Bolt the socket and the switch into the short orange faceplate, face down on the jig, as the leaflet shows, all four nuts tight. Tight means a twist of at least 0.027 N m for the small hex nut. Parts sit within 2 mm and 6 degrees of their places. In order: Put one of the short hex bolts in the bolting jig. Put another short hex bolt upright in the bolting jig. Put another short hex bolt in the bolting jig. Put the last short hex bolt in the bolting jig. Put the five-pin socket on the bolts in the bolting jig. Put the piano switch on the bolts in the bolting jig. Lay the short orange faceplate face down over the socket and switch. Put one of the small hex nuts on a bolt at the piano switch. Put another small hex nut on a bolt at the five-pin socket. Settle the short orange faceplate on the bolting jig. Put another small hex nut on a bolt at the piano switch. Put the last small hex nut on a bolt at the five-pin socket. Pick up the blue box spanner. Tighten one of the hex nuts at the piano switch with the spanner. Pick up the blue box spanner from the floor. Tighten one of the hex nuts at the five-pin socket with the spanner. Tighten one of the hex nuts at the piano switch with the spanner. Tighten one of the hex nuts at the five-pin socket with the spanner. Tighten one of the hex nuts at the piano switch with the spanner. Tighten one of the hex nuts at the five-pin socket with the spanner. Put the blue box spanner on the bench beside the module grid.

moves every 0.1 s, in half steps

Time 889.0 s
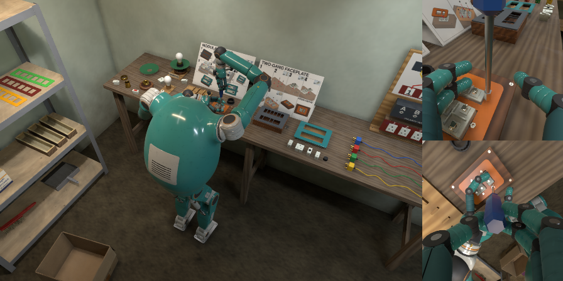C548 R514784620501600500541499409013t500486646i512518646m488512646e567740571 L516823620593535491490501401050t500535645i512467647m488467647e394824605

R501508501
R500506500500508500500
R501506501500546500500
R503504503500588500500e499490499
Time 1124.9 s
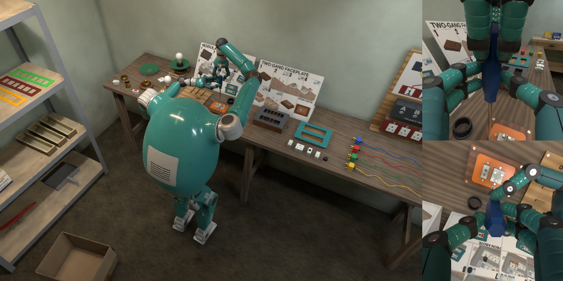C548 R515779635499600500401499511015t500484645i512517646m488517646e555736574 L511789637599500488488500401021t500518645i512480646m488480646e400824604

Lt500503500i500496500m500496500
Lt500510500i500492500m500492500
Lt500516500i500488500m500488500
Li500491500m500491500
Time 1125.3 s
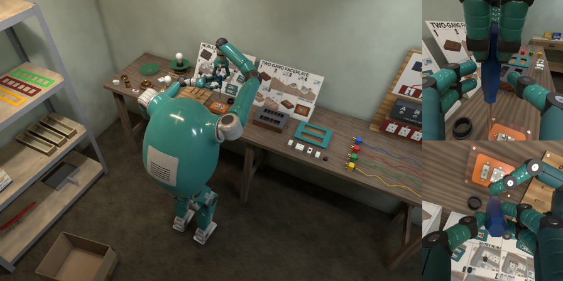C548 R515779635499600500401499511015t500485645i512517646m488517646e555736574 L511789637599500488488500401041t500529645i512471646m488471646e400824604

Lt500508500
Lm500498500
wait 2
L500504500
R500500500500498500500 L500512500502500504500
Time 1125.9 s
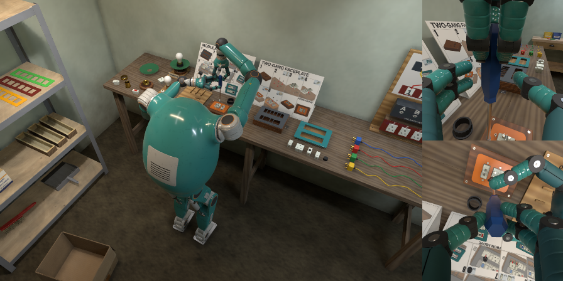C548 R515779635499600500401499511015t500485645i512517646m488517646e555736574 L511789637599500488488500401049t500534645i512468646m488468646e400824604

R500500500500488500500 L500522497500500508500
R500500500500472500500 L499530499500500511500
R497500500500446500500 L499536499502500513500
R497500500501422499500 L499538499503500514500
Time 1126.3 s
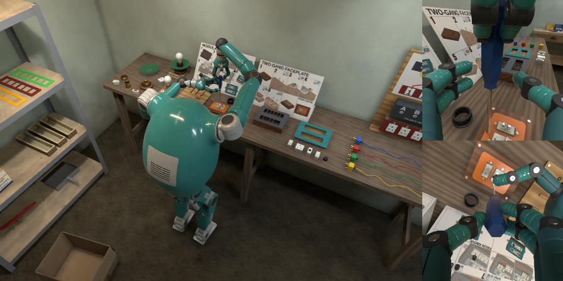C548 R514779635499600500401499489015t500485645i512517646m488517646e555737575 L511796637599508488488500401049t500534645i512468646m488468646e398823605

R497502500500408497500 L500540497502500516500
R497502500499400499500e496498502 L500540497502500516500
R496502502500398500500 L500540497502500516500
R496500502501398499500 L499538499502500516500
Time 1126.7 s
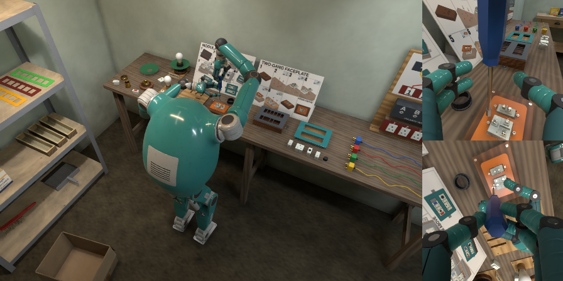C548 R514779636499600500433499425015t500485645i512517646m488517646e554738575 L511805636597519489488500401049t500534645i512468646m488468646e396822605

R496500499501396499500 L500538497503500514500
R496502499500396500500 L500538497502500513500
R497502500500402500500e499500501 L500538497500500514500
R496502502499412499500 L500534500502500513500
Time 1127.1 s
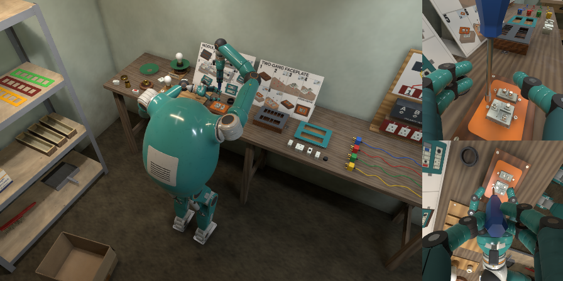C548 R513780636499600500504500400015t500485645i512517646m488517646e554739575 L510813635595530489488500401049t500534645i512468646m488468646e395821606

R497500500501436499500 L500524500502500510500
R497500500500460500500 L499516499
R500498500500482500500 L500506500500500503500
R500500500 L500502500
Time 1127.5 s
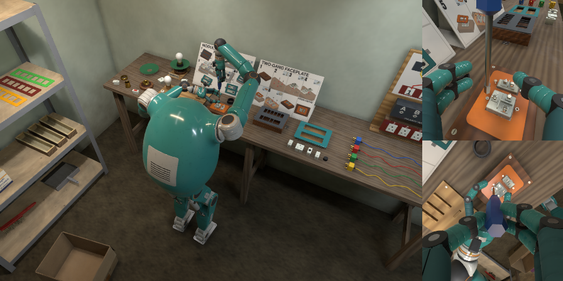C548 R512780636500600500537500407015t500485645i512517646m488517646e553739576 L510817635593534489488500401049t500534645i512468646m488468646e394820606

hold
hold
hold
R500506500
R500514500
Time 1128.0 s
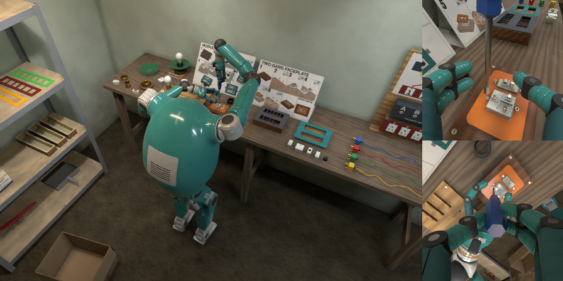C548 R512781636500600500537500407015t500485645i512517646m488517646e554739576 L510817635593534489488500401049t500534645i512468646m488468646e394820607

R500518500
R500516500t500512495i500489496m500491497
R500514500
R500508500
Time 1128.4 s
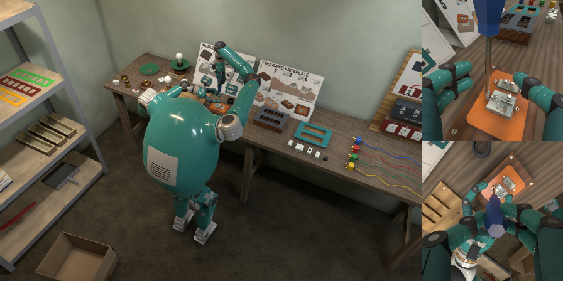C548 R512784636500600500537500407015t500484645i512517646m488517646e554742576 L510817635593534489488500401049t500534645i512468646m488468646e394820607

R500504500
hold
hold
hold
R500502497
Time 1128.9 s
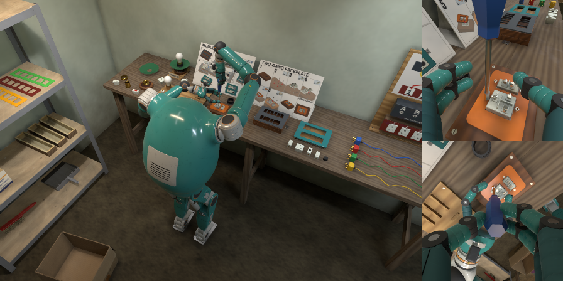C548 R512785636500600500537500407015t500484645i512517646m488517646e554742576 L510817635593534489488500401049t500534645i512468646m488468646e394820607

R500504497
R501506499
R501506501499506499500
R501504501499540499500
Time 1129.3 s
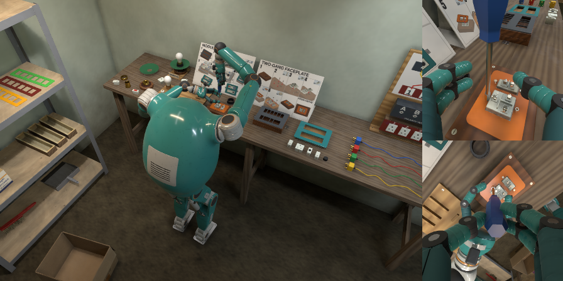C548 R513786635500600500535500406015t500485645i512517646m488517646e555742576 L510817635593534489488500401049t500534645i512468646m488468646e394820607

R501502501500576500500e501496499
R503502500500594503500
R503502500500598503500
R503502500499598501500
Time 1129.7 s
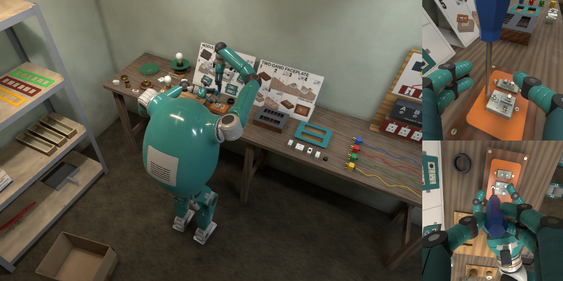C548 R513785635499600500464499407015t500485645i512517646m488517646e555742575 L510817635593534489488500401049t500534645i512468646m488468646e394820607

R503502500500592500500e501494499
R500502500500558500500
hold
hold
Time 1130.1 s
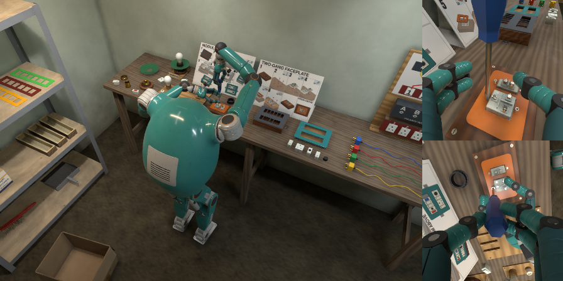C548 R513786635499600500434499425015t500485645i512517646m488517646e555741575 L510817635593534489488500401049t500534645i512468646m488468646e394820607

R500502500500500500500
hold
R500502500500506500500
R501504499500540500500
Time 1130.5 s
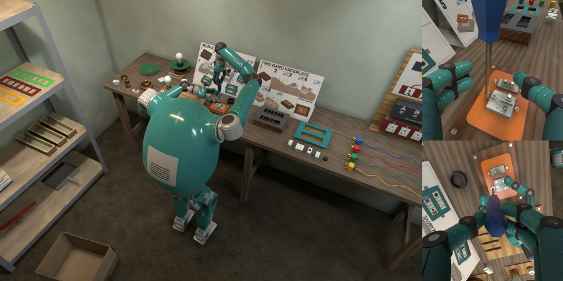C548 R513786635499600500429499429015t500485645i512517646m488517646e555741575 L510817635593534489488500401049t500534645i512468646m488468646e394820607

R503504497499576501500
R504504498499594501500
R503504500500598500500e506494497
R501504499500598500500
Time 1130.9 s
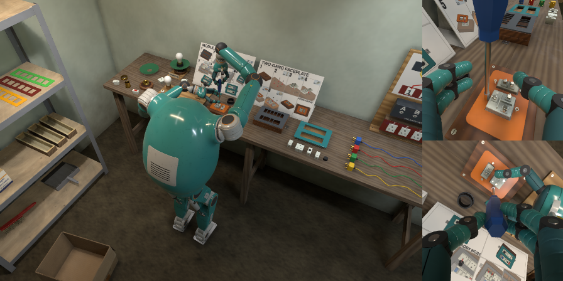C548 R514786635499600500402499481015t500485645i512517646m488517646e556741575 L510817635593534489488500401049t500534645i512468646m488468646e394820607

R501504496499592501500
R500502497499556501500
R500504500500520500500
hold
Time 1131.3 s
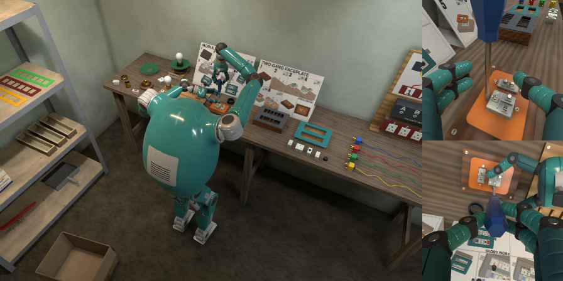C548 R514786635499600500403499525015t500485645i512517646m488517646e557741575 L510817635593534489488500401049t500534645i512468646m488468646e394821607

hold
R501504499500540500500
R500504497499582501500t500511496e503494497
R500504497499596501500
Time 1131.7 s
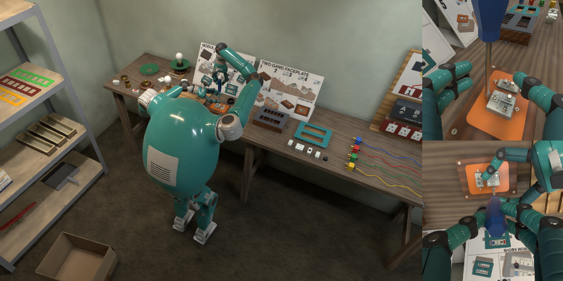C548 R514786634499600500420499560015t500485645i512517646m488517646e557740574 L510817635593534489488500401049t500534645i512468646m488468646e394821607

R499504499500598500500
R499504499500598500500
R499502499500590500500
R499502499500556500500
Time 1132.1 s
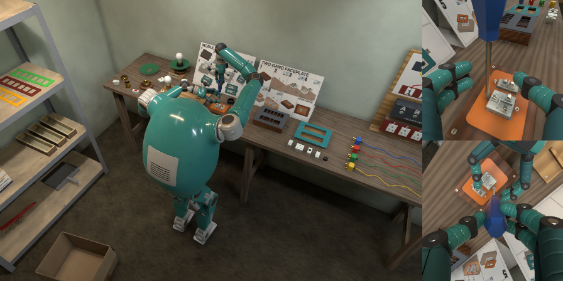C548 R513786634499600500469500595015t500484645i512517646m488516646e557740574 L510817635593534489488500401049t500534645i512468646m488468646e394820607

R500504500500522500500
Re501494499
hold
hold
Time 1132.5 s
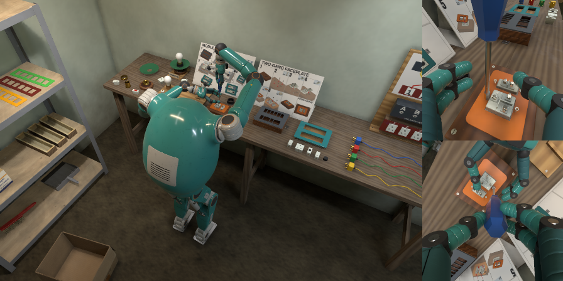C548 R513786634500600501479499598015t500484645i512517646m488516646e557739574 L510817635593534489488500401049t500534645i512468646m488468646e394821607

R499504499500538500500
R497504500500576503500
R497504500500590503500
R499504501499594501500e496490499
